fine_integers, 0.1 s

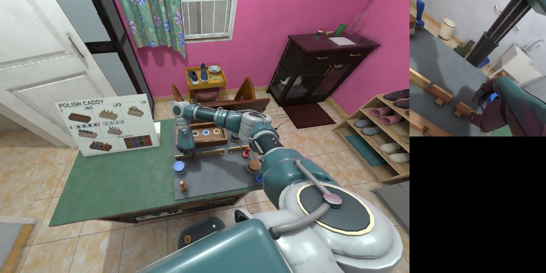R 459 -93 79, -6 1 -100, -97 22 6, 18, tips 15 30 124, 23 63 125, 6 64 125, -10 40 66, -22 40 59. Base. Head -22 55. Camera 121 -31 701, 53 -21 -82, -38 -93 0
45927,-9333,7909,19337,-24205,-700,1826,1468,3016,12442,2329,6329,12519,613,6355,12529,-995,4046,6588,-2173,3956,5940,0,0,0,-3852,9597

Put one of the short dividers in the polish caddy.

45934,-9148,6318,19338,-24207,-691,1870,1471,2993,12446,2329,6348,12524,611,6392,12572,-1003,4051,6528,-2152,3956,5947,-1,1,1,-3829,9603
